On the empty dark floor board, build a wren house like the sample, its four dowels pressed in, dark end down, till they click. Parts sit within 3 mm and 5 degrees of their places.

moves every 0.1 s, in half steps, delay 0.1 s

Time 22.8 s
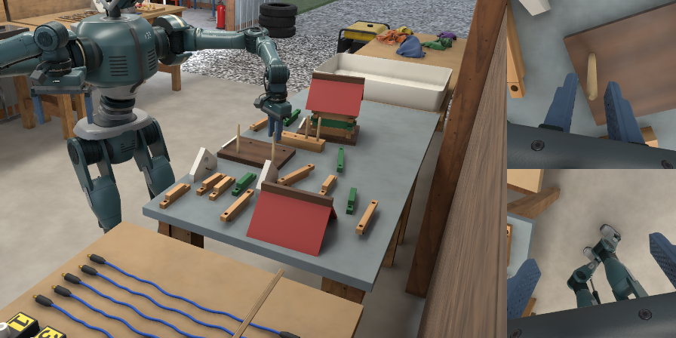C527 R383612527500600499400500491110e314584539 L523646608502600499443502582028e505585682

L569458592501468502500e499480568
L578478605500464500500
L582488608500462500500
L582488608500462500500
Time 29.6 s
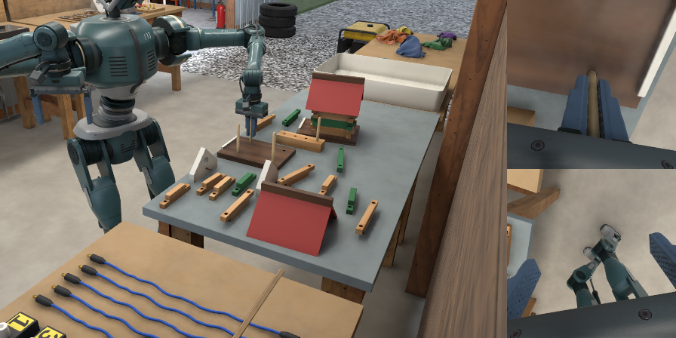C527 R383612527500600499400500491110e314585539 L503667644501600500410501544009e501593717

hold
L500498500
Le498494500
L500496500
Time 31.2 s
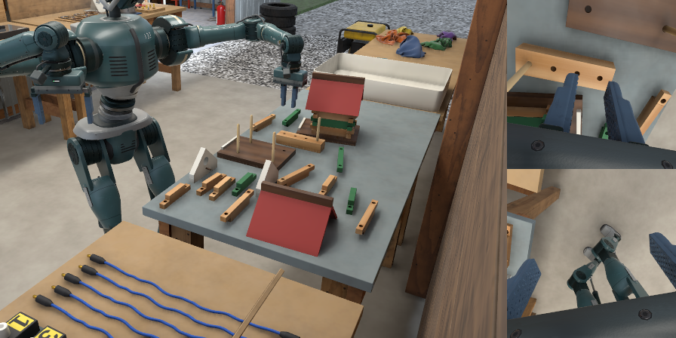C527 R384612527500600499400500491110e314584539 L542636645501600500410501544028e503584709

L619498502
L607508503
L574524502
L537544501500500498500
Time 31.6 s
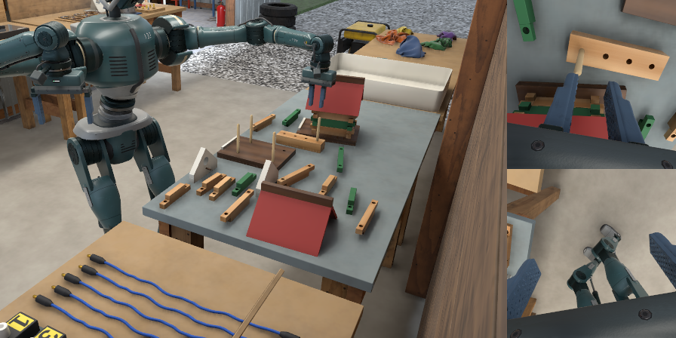C527 R384612527500600499400500491110e314584539 L563637645501600499410501544028e505585693

L512540501
hold
L500504500
hold
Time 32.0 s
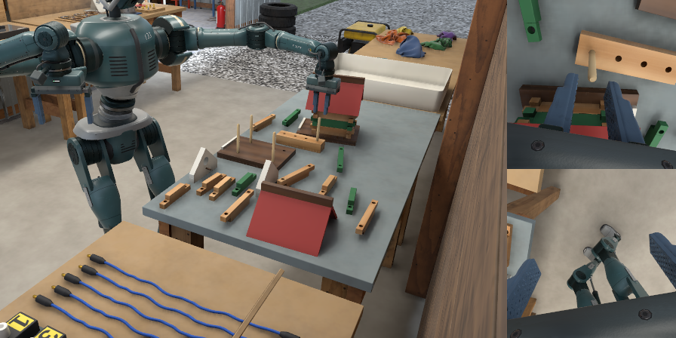C527 R384612527500600499400500491110e314584539 L564642645501600499410501544028e505587692

hold
L500514500
L500532500
L500552502
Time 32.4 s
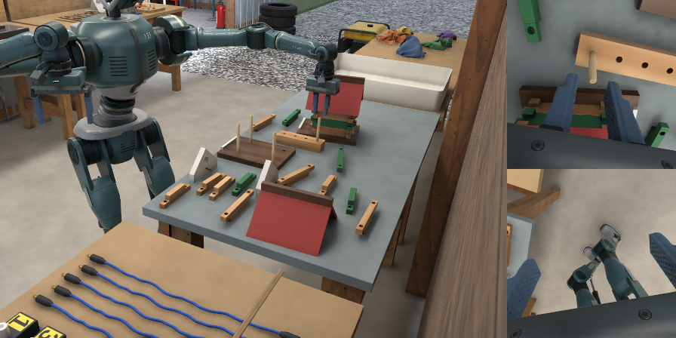C527 R383612527500600499400500491110e314584539 L564645645502600500410502543028e506589692

L500566502
L500570502500500502500
L500570500
L500562500e498520493
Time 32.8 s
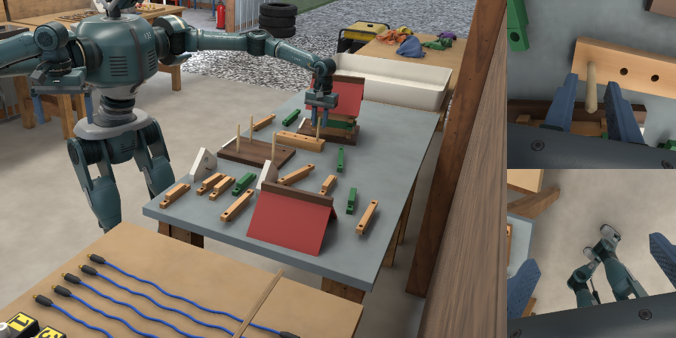C527 R384612527500600499400500491110e314584539 L565660645501600500410501543028e506595691

L500550502
L501530502
hold
L500502498
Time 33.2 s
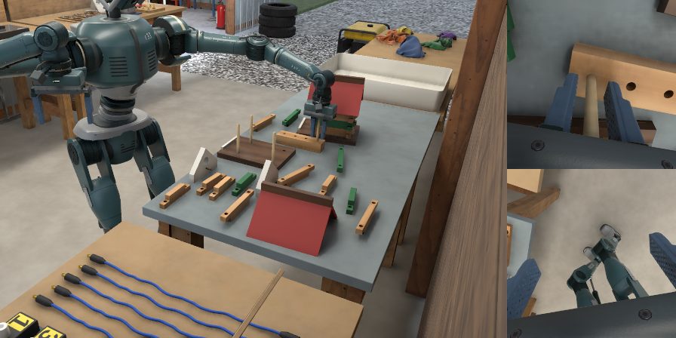C527 R384612527500600499400500491110e314585539 L565667645501600499410501543028e506597690

L499500498498500500472
hold
L500500502500500500500
hold
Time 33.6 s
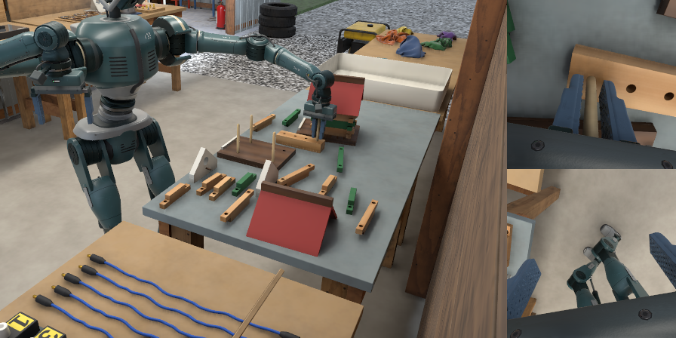C527 R384612527500600499400500491110e314585539 L565667645501600499410501543010e506597691

hold
hold
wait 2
L500472500
L499440498
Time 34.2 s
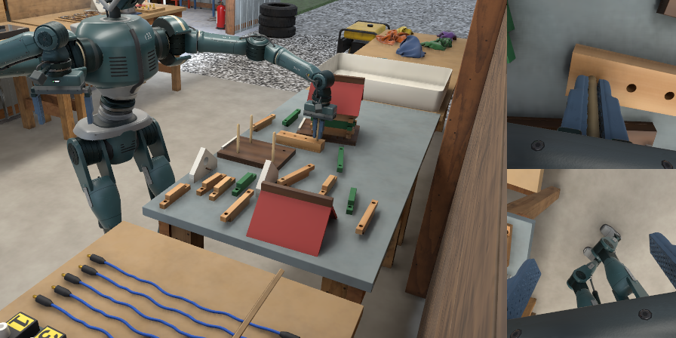C527 R384612527500600499400500491110e314585539 L565665645501600499410501543009e506596691

L486410490
L465406483
L429444463
L394494446502498500500
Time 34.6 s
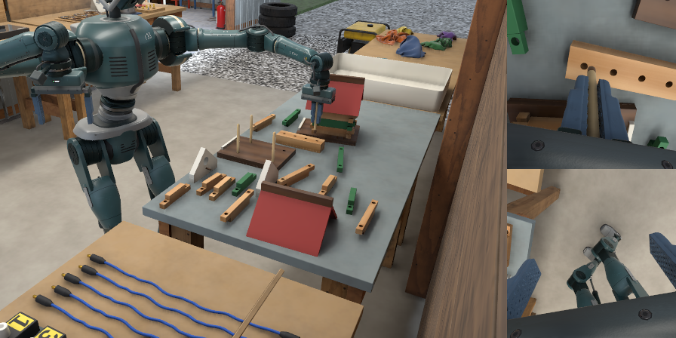C527 R383612527500600499400500491110e314585539 L557649641501600499410502543009e505589697

L379522440
L387530442
L423542462e501506494
L463552482
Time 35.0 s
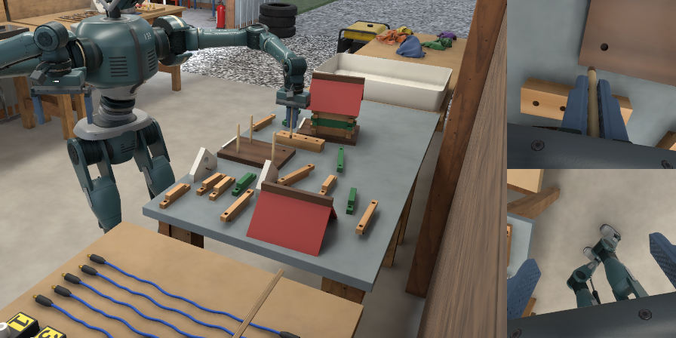C527 R383612527500600499400500491110e314584539 L535654630502600500410501543009e505589699

L489538495
hold
hold
hold
L500512500
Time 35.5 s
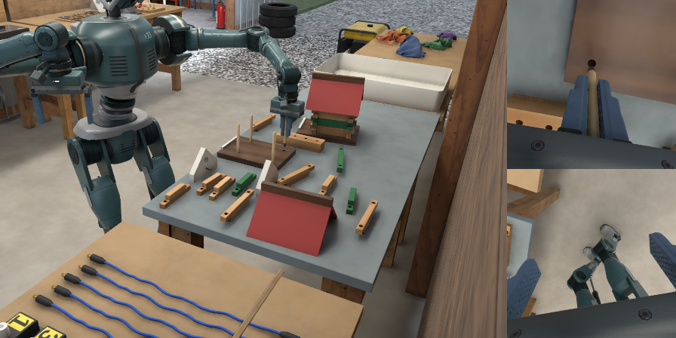C527 R383612527500600499400500491110e313584539 L533659630501600499410501543009e505591698

L500522498
L499524498
L499518498
L500518500
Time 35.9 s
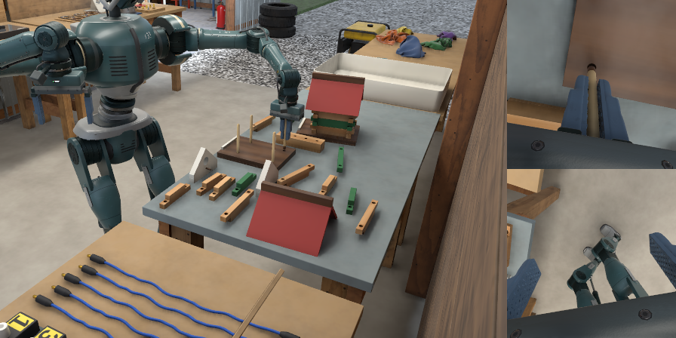C527 R384612527500600499400500491110e314584539 L533663629501600499410501543009e505592697

L500516500
L500512500500502500500
hold
L500510500500500500500
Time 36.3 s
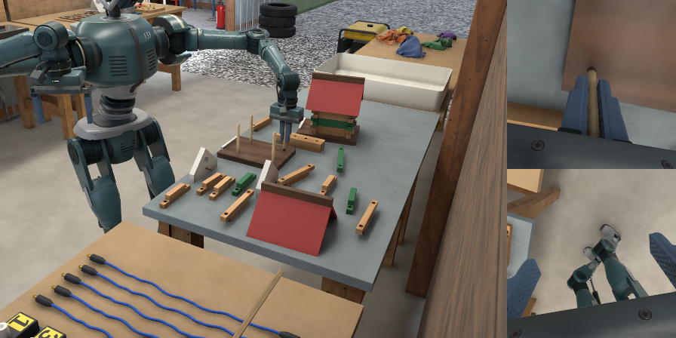C527 R383612527501600499400500491110e314584539 L533665629501600500410501543009e505593697

hold
hold
L500518500
L500528500
L500534500
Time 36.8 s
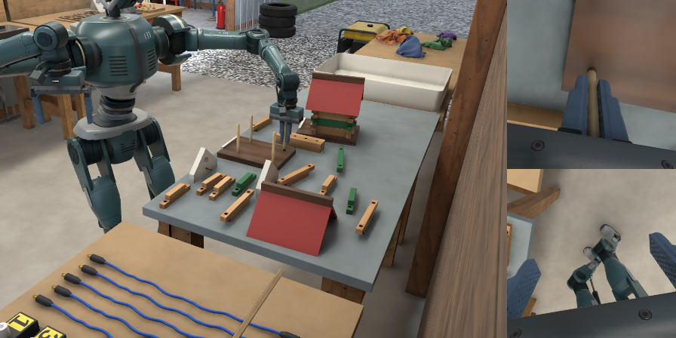C527 R383612527501600499400500491110e314584539 L533666629501600500410501543009e505593697

L500538500
L500538500
hold
hold
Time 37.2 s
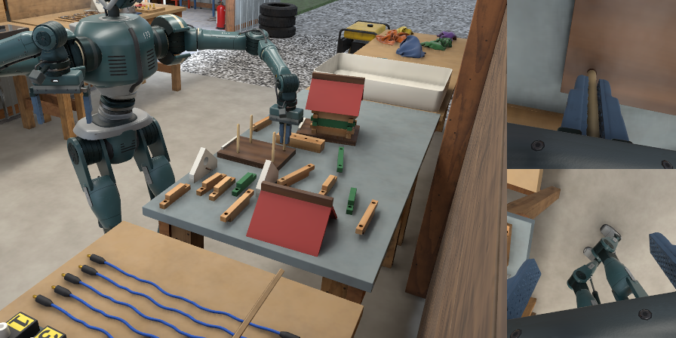C527 R383612527501600499400501491110e313584539 L533667629502600500410502543009e505594696

hold
L500520500
L500512500
L500506500
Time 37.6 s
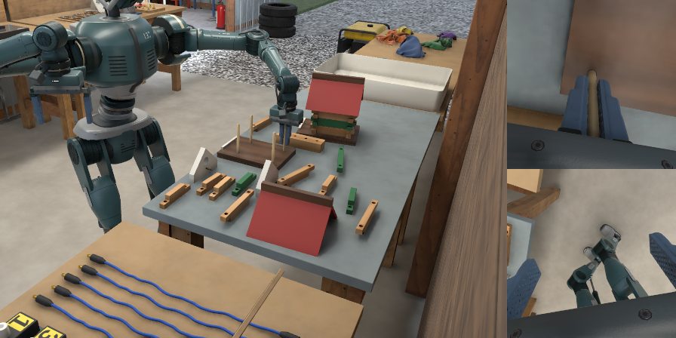C527 R383612527501600499400501491110e313584539 L533667629502600500410502543009e505594696

L500502500500500502519
hold
hold
hold
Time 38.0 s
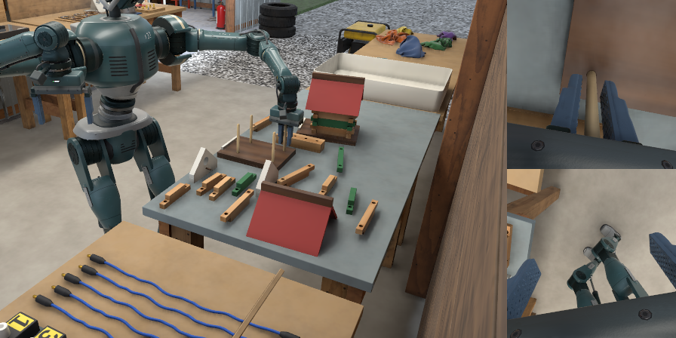C527 R384612527500600499400500491110e314584539 L533667629501600500410501543028e505594697

R502502500500500500460 L500494500
R519514507500504500460 L500476500500500498500
R539528516500508500460 L500450500
R564544525500516500460 L500420498
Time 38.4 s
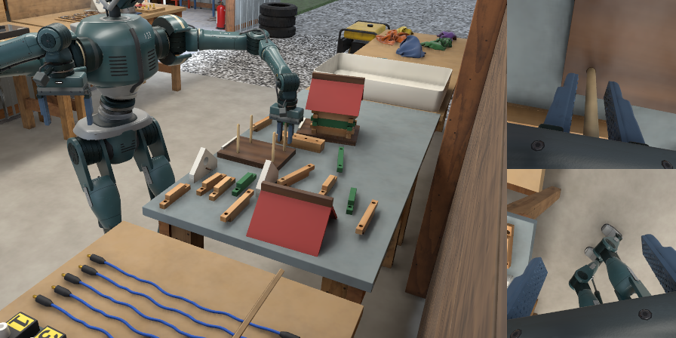C527 R388615529500600499400500494087e316584537 L533662629502600500410502543028e505592698

R585558532500520500460 L500396502e498458510
R596568537500522500460 L490388514e494454523
R598568537500524500466 L478392529500500500500
R598568537500524500500e594500481 L462406552
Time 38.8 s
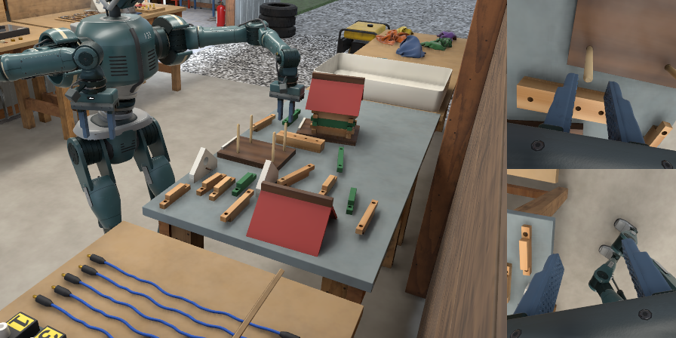C527 R404627535500600499400500507055e327583533 L532643631502600500410502543028e505585700

R600568538500524498500e600504487 L447420571
R600568538500524498500e601508493 L440428582
R602568538500524498500e608518499 L440430582
R600570536500524500500e610526505 L442432580501500502500
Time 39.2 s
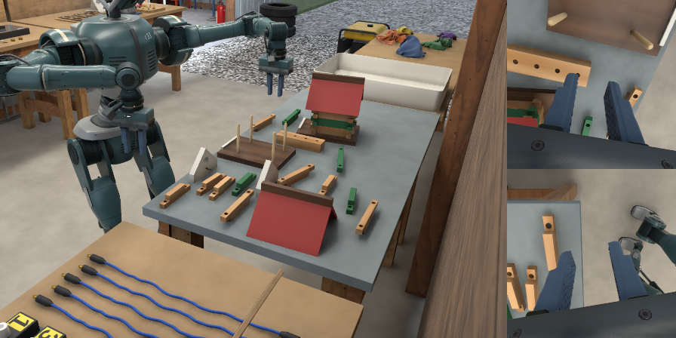C527 R428643544499600499404500527035e354585530 L519623648503600499410503543028e499582720

R600570536500524500500e606528515 L446436575
R592574534499522498500e596530520 L456452559e476508545
R579574529499518498500 L469466542
R550566515499512498500 L485480519
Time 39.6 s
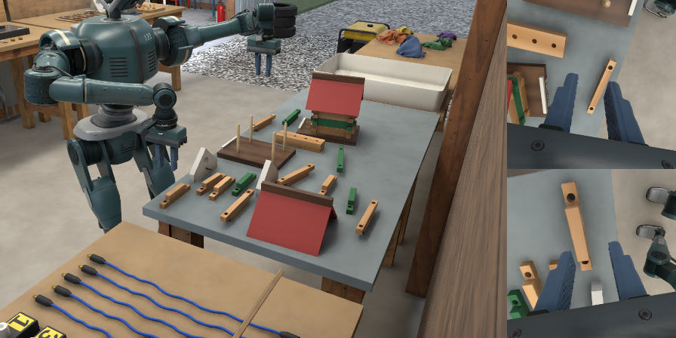C527 R447658551499600499409500541035e375592533 L510612661502600499410502543028e494582730

R519558505 L494496507
R505532497
R500510498
hold
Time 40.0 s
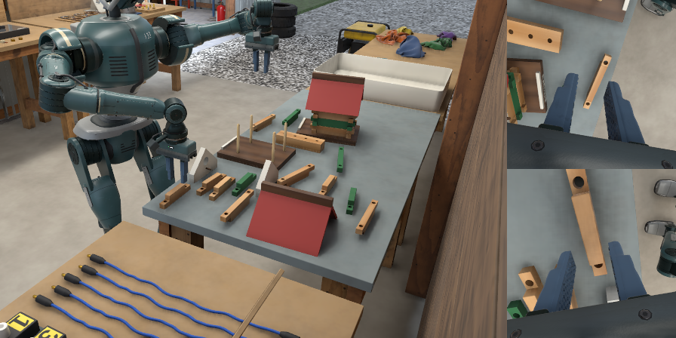C527 R450666552500600499410500543035e378596535 L509612662502600500410501543028e493582731

hold
R500522498
R498546500
R498558500502502500500
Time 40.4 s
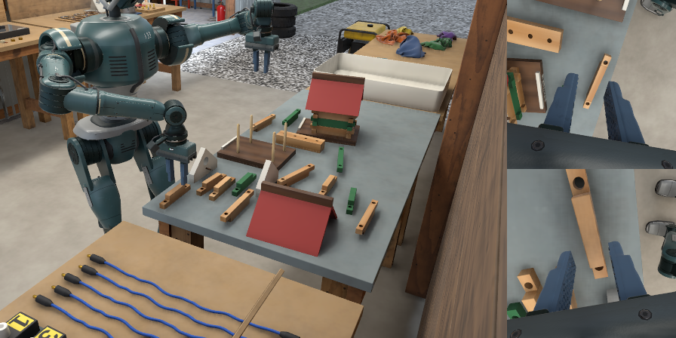C527 R449671552500600499410500543035e378598535 L509612662501600500410501543028e493582731

R499552498
R498532500
hold
hold
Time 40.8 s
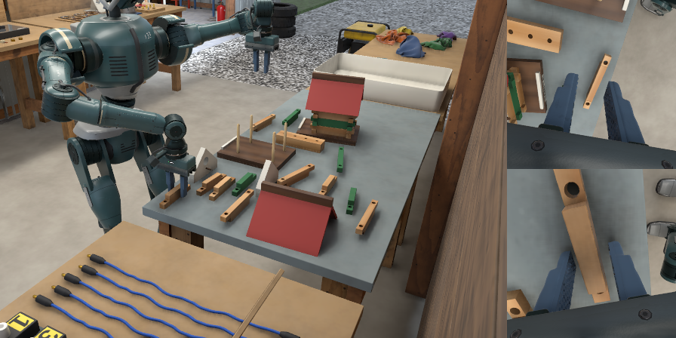C527 R449678552500600500410500544035e378602535 L509612662501600500410501543028e493582731

R500500498500500502465
hold
hold
hold
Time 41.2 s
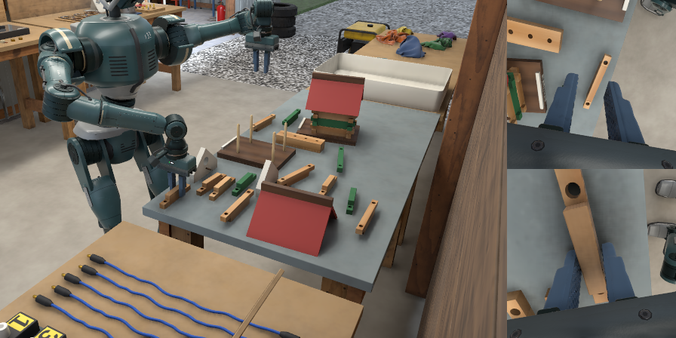C527 R449678551499600499410499544017e379602536 L509612662501600500410501543028e493582731

hold
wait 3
R500474502
R495448503500506500500
R477422511498526500500
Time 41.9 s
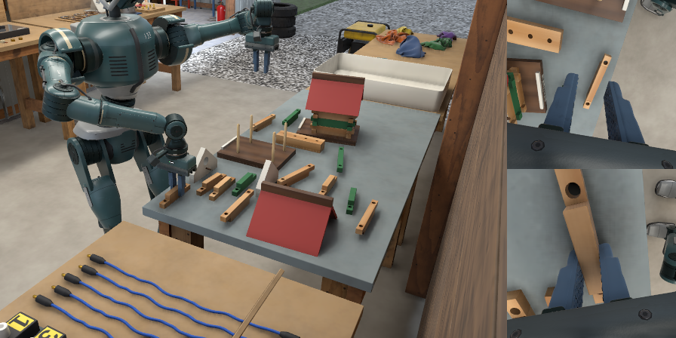C527 R449674552499600499410500544017e378599535 L509612662501600500410501543028e493582731

R453408521500546500500
R437398527500562500500
R432398532500570500500e442446485
R434404533500570500500e447448490
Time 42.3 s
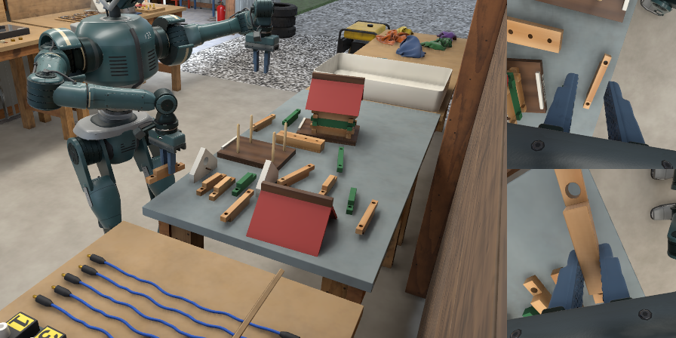C527 R439655556500600499432501573017e367589531 L509612662501600500410501543028e493582731

R439412530500564500500e450456493
R451430523500550502500e464468497
R465452514501536502500e475476500
R483478508501520502500
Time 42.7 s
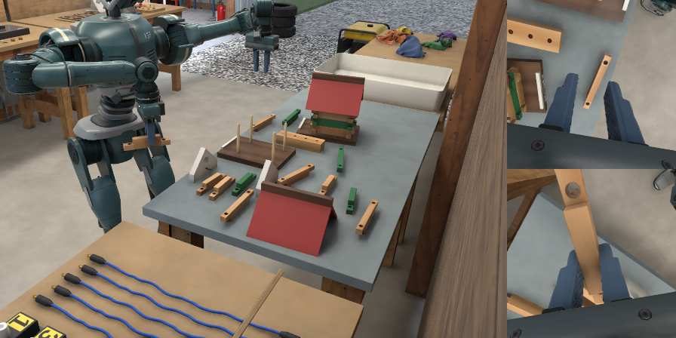C527 R429639561501600498464502593017e360583531 L509612662502600500410501543028e493582731

R495492503500506500500
hold
hold
hold
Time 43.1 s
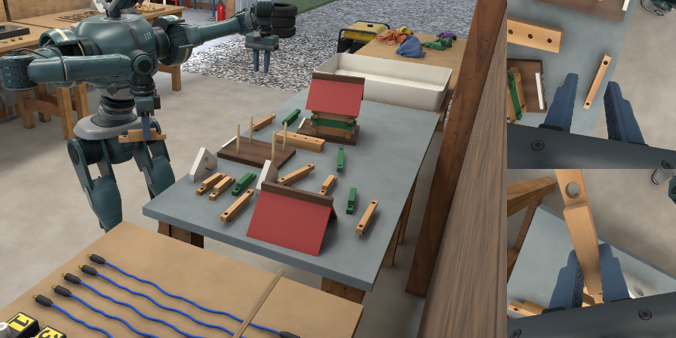C527 R426636562500600498472502596017e358581531 L509612662501600500410501543028e493583731

B502500506
B506501516
B512503527
B516504538
B520505548
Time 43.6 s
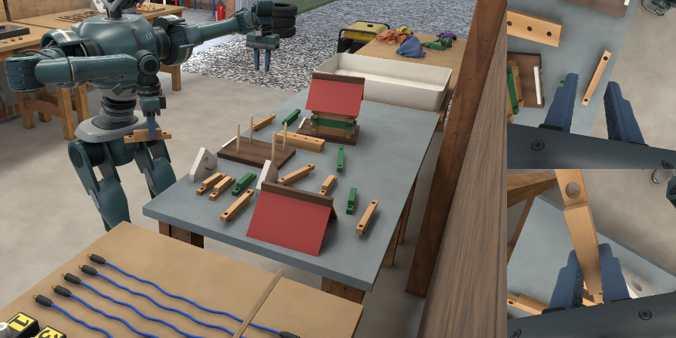C527 R432636563500600498468502595017e365581529 L511612666502600500408502539028e492582734

B524506557
B527507565
B529508572
B531509577
